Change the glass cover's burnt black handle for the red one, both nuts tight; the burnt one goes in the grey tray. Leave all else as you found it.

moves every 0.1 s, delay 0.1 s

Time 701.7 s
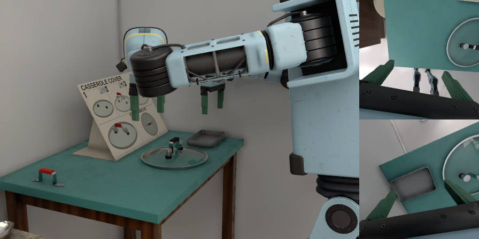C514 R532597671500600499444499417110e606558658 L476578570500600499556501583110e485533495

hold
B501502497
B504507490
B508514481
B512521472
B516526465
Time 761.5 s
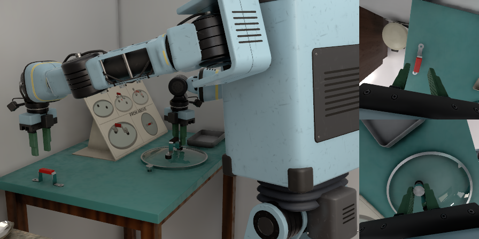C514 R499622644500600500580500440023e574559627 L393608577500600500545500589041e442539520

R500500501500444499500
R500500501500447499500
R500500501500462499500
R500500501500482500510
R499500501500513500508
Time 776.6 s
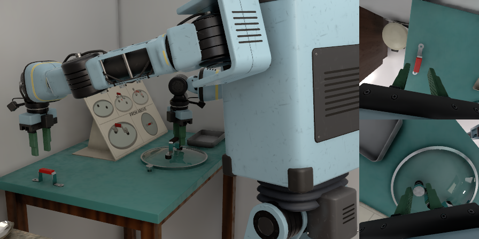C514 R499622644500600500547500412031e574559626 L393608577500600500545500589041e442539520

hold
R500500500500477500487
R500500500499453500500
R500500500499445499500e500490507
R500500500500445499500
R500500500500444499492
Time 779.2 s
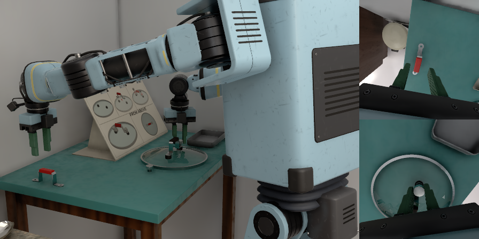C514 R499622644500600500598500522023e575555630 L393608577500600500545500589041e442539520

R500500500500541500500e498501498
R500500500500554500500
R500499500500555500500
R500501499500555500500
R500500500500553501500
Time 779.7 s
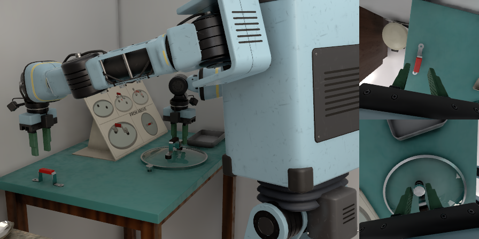C514 R499621644500600500584500445031e574556628 L393608577500600500545500589041e442539520

R500500500500538501500
R501500500500518500487
R500500500500487499500
R499500500500459499500
R499500500500446500500
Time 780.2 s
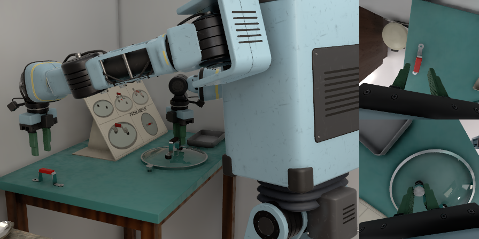C514 R499621644500600500566500425023e574558627 L393608577500600500545500589041e442539520

R500500500500444500492
R500500500500445499500
R500500500500448499500
R500500500500462500504
R500500500500481500510
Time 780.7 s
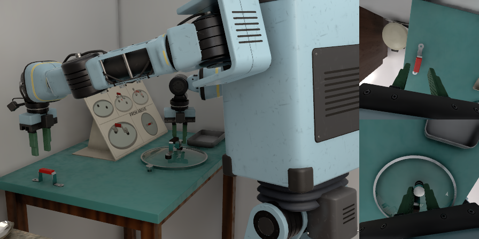C514 R499621644500600500599500514023e574555629 L393608577500600500545500589041e442539520

R500500500500513500508e498498501
R500499500500541500500
R500499500500553500500
R500501500500555500500
R500501500500555500500
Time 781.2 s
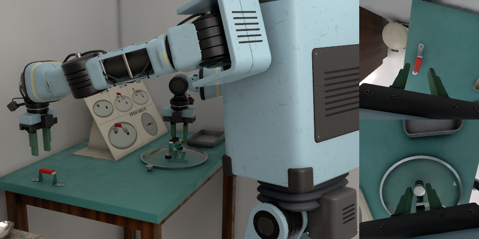C514 R499621644500600500593500464031e574556629 L393608577500600500545500589041e442539520

R500500500500553501500
R500500500500539501500
R500501499500518500487
R500500500500486499500
R500500500500459499500
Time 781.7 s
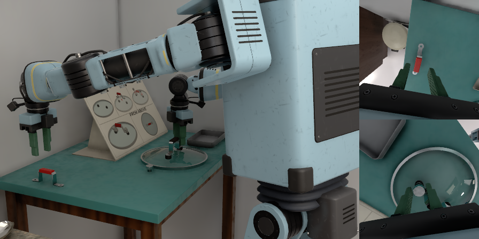C514 R499622644500600500553500415025e574559627 L393608577500600500545500589041e442539520

R500499500500447500500
R500500500500445500500e501491507
R500500501500444499492
R500500501500447499500
R500500500500462500500
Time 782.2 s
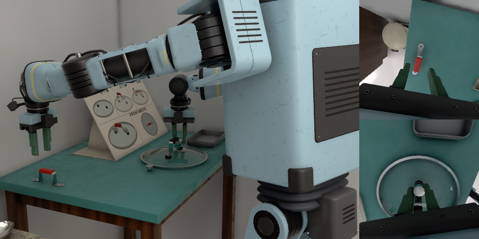C514 R499621644500600500600500498023e574555629 L393608577500600500545500589041e442539520

R500499500500478500500
R500499500500490500500
hold
hold
hold
hold
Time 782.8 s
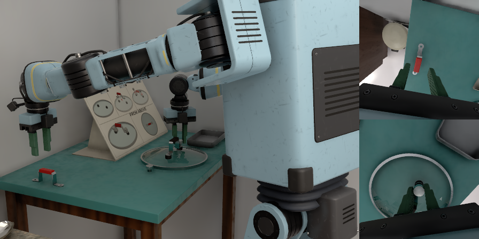C514 R499621644500600500596500528023e575554630 L393608577500600500545500589041e442539520

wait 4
R500499500500523500510
R500499500500546500508
R500499500500555500500
R501501500500556500500
R501501500500555500500
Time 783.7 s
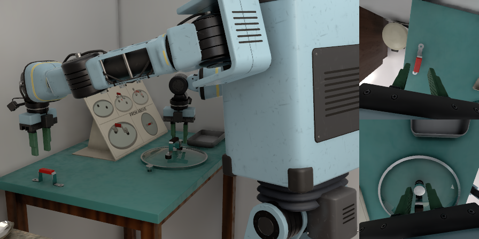C514 R499621644500600500596500474031e574556629 L393608577500600500545500589041e442539520

R500500500501552500500e500504498
R500500500500539500500
R500500500500519500487
R500500500500486500500
R499500500500458500500
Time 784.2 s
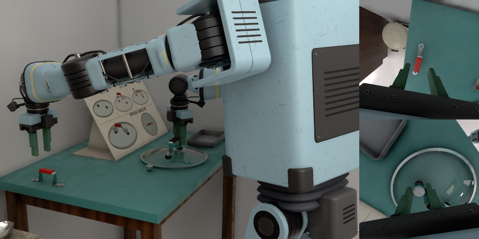C514 R500621644500600500550500414031e574558627 L393608577500600500545500589041e442539520

R500500500500447500500
R500500500500445500500
R500500500500444499492
R500500500500447499500
R500500500500462499500
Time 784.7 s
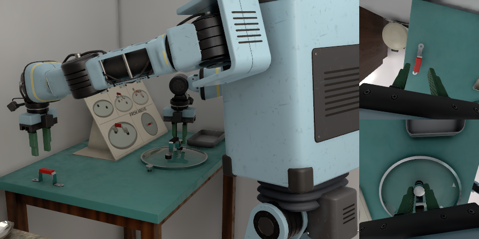C514 R499621644500600500599500488023e575555630 L393608577500600500545500589041e442539520

R500500500500482499510
R500500500500513500508
R500499500500541500500
R500500500500553500500e499503497
R500500500500555500500
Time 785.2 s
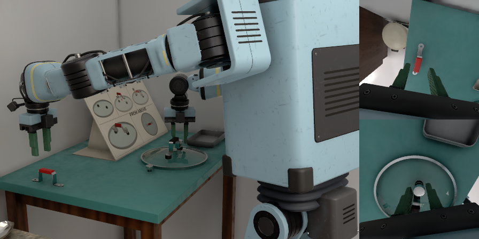C514 R499621644500600500600500494031e575556630 L393608577500600500545500589041e442539520

R500500500500556500500
R500500500500553500500
R500500500500538500500
R500500500500518500487
R500500500500487500500
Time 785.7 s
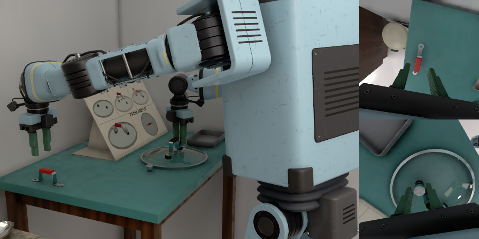C514 R499621644500600500555500416031e574558627 L393608577500600500545500589041e442539520

R500500500500459500500
R500500500500447500500
R500500500500445500500
R500500500500444500492
R500500500500447500500
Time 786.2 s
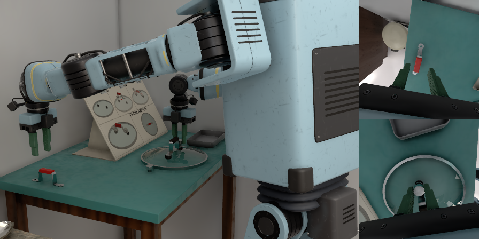C514 R499621644500600500594500467023e574556629 L393608577500600500545500589041e442539520

R500500500500462499500
R500500500500482499510
R500500500500513500508e500498501
R500500500501541500500
R500499501501553500500
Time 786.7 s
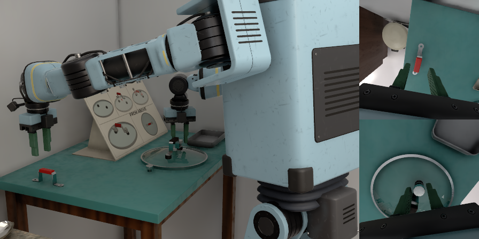C514 R499621644500600500599500513031e574554630 L393608577500600500545500589041e442539520

R500500500500555501500
R500500500500556501500
R500501500500553500500
R500500500500538500500
R500500499500518500487
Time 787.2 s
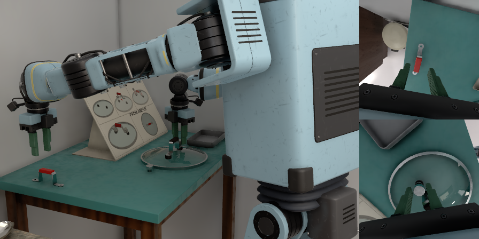C514 R499621644500600500564500423031e574558628 L393608577500600500545500589041e442539520

R500500500500486500500
R500500500500459500500
R500500500500447500500
R500500500500445499500
R500500500500444499492e499490506
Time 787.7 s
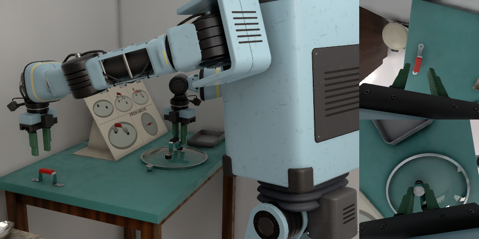C514 R499621644500600500586500449023e575557628 L393608577500600500545500589041e442539520

R500500500500447499500
R500500500500462499500
R500500500500478500500
R500500500500490500500
hold
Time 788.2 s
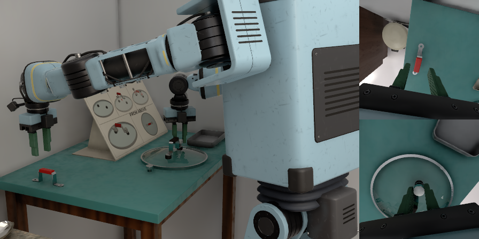C514 R499621644500600500597500525023e575554630 L393608577500600500545500589041e442539520

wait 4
R500501500
hold
hold
R500499500500500500490
R500498500
hold
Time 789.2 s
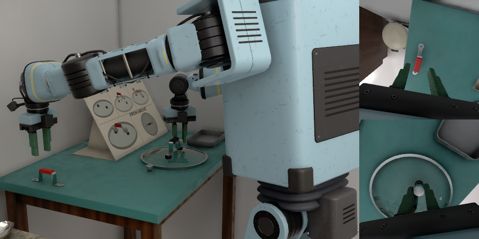C514 R499621644500600500596500527023e575554631 L393608577500600500545500589041e442539520

R500498500
hold
hold
hold
hold
R500495500
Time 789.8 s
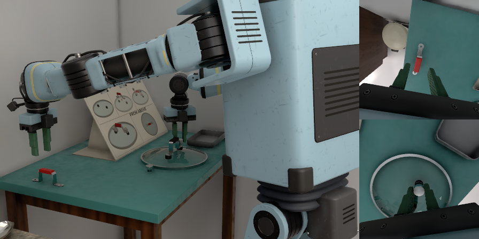C514 R499620644500600500596500527023e575554631 L393608577500600500545500589041e442539520

R500490500
R500483500
R500478499
R499473495500501500500
R498472488499502500500
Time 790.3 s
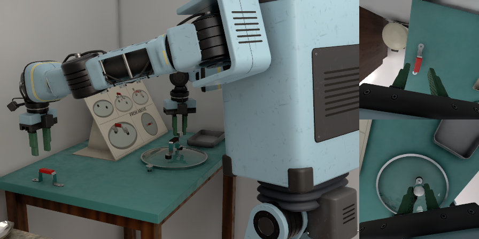C514 R499612644500600501596500527023e576551633 L393608577500600500545500589041e442539520

R495482478499504500500
R493495468500506499500
R492503463500507499500
R492504463500507500500
R493505463500507500500
